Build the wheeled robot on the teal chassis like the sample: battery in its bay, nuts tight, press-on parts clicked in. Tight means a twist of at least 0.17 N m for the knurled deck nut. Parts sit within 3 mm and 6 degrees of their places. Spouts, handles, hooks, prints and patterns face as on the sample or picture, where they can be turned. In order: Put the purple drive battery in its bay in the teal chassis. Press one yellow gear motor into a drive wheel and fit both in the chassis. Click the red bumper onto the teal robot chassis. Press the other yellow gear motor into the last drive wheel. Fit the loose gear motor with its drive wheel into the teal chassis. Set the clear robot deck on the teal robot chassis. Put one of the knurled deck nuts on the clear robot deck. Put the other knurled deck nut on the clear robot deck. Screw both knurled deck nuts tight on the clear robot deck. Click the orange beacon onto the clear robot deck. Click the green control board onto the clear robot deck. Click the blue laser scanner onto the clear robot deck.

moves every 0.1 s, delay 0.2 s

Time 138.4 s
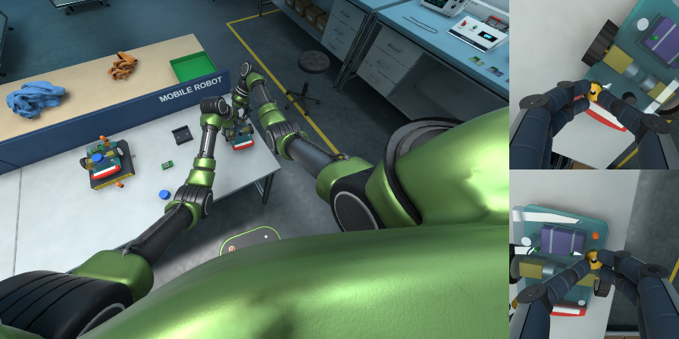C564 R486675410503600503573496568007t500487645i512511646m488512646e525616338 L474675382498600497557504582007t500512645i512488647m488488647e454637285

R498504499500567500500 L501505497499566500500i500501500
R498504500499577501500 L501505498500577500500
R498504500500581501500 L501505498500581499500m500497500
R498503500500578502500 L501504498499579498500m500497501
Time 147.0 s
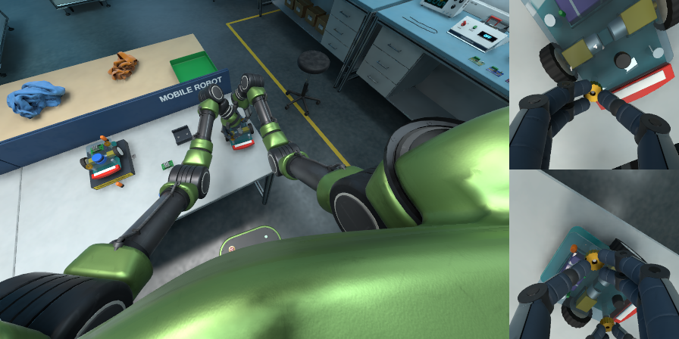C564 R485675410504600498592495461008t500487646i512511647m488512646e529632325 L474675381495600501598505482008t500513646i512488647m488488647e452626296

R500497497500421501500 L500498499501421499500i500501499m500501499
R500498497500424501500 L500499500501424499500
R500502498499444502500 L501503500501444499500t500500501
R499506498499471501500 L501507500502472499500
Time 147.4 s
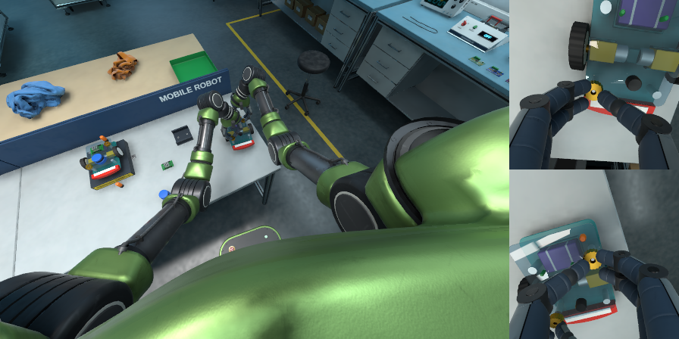C564 R486674410505600502592495540008t500487646i512511646m488512646e526621335 L473674382495600497581506558007t500513645i512489647m488488647e453635287

R499507498499511501500 L501508498501511499500
R498505498500544500500 L501505497500544500500
R498504499500567500500i500499500 L500505497500566500500
R498504500500577500500i500498500 L501505498500577499500i500499501
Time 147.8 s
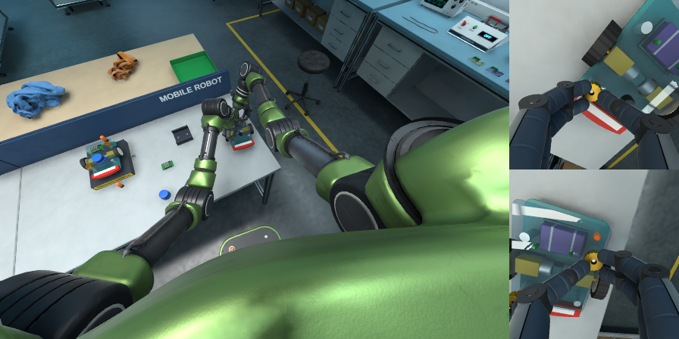C564 R486675410503600502578496562007t500488645i512513647m488512646e526619337 L474675382497600497563504577007t500513646i512489646m488489646e453636286

R498504501500581501500t500501500i500497499m500498499 L500505498500581499500
R498503501500578501500t500504499i500495498m500496499 L500504498499579498500i500499502m500497502
R499499501501558502500t500507497i500493497m500494498 L500499498499558498500i500498502
R499495501501530501500 L501495499499530498500
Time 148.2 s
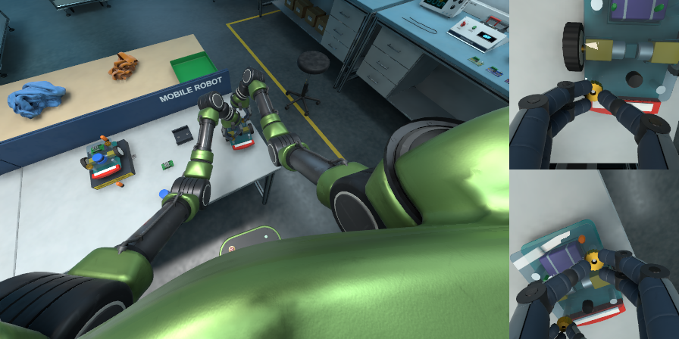C564 R485675411505600499599495487007t500488645i512513647m488511646e528630327 L474676382494600500599506508006t500513646i512489646m488490645e452628297

R499494500501491501500t500506498 L501495500500491498500t500500499m500496502
R500494499501457500500m500495498 L501496500500458499500
R501494497501435500500 L500497499500435499500m500499500
R501495496501424501500i500494498 L500497498500425499500i500500499m500501499
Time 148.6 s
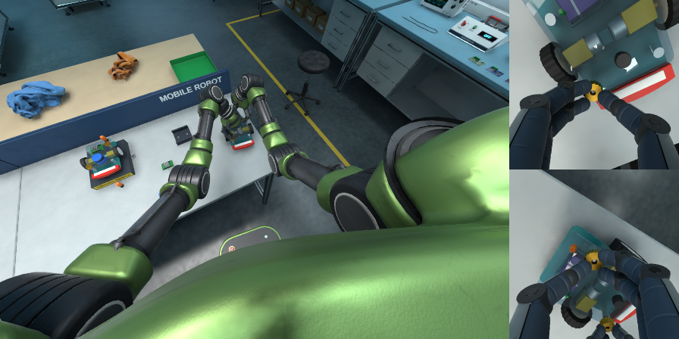C564 R485675410504600497590495456006t500488644i512513647m488511646e528633323 L474675381495600501597505477007t500513646i512488647m488488647e452625298

R501497496500421501500t500496502i500503502m500504502 L500498499501421499500
R500499497499423502500i500504502 L500499500501424499500t500500501
R499503498499444502500 L500503501501444499500
R499507498499472501500 L501507500501472499500
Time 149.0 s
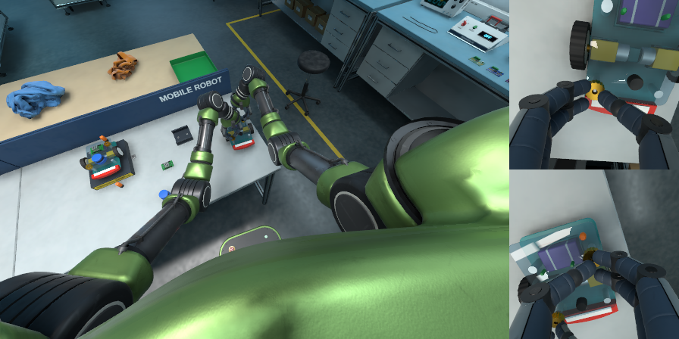C564 R486674410505600502592494540001t500491644i512509646m488509646e527621335 L473674381495600497581505558008t500513645i512488646m488488647e453635287

R499507498500511500500i500501500 L501507498501511500500
R498505498500544500500 L501505497500544500500
R498505499500566500500 L501505497500566500500i500501500
R498505500499577501500i500502501 L501505497500577499500
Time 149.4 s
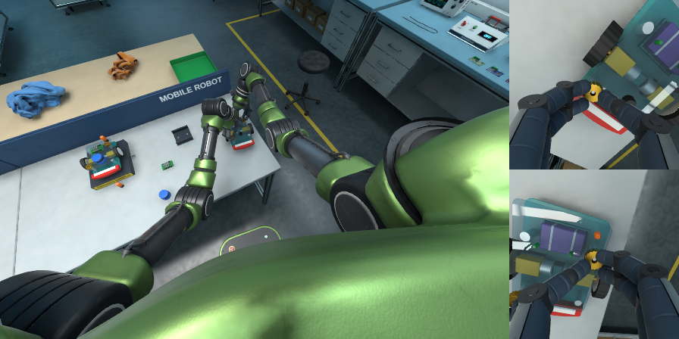C564 R486675410503600503578495562006t500488645i512510646m488511647e526619336 L474675382497600497563504577008t500513646i512488646m488489646e453636287

R498505500500581501500 L501505497500581499500
R498504500500579502500i500503502 L501504497499579498500m500499501
R499500500500558502500 L501500497499558498500
R499496500501534502500i500504502 L500496497499534498500m500499502
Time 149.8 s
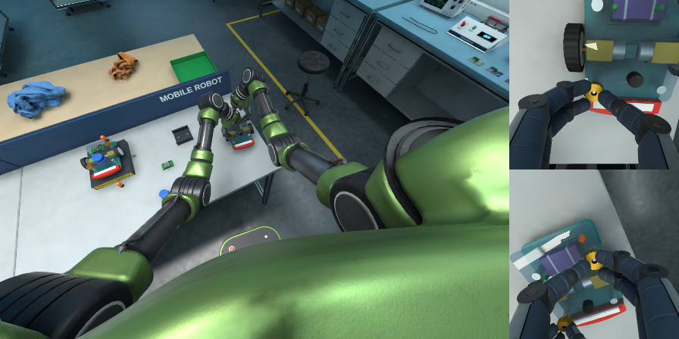C564 R485675411505600499599494487006t500487645i512510645m488511647e528631327 L474675382494600501599506508007t500513646i512488646m488489646e452628296

R499495499 L500495497
Rt500499500i500505502 Li500501500
Lm500498501
R500497498500501500500i500499500 Lm500500499
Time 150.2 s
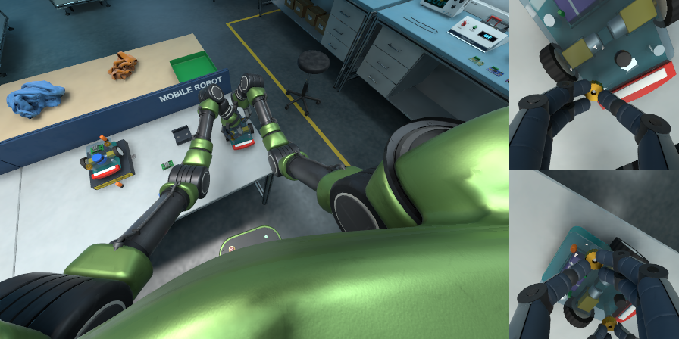C564 R485675410504600498587496450007t500487646i512512647m488511647e529633322 L474675381496600502595505470007t500513646i512488647m488489647e452624299

Rt500501500 L501498498500501500500
Rt500501500i500498499 L500499499
hold
R499499499500496500500 L500499499500496500500
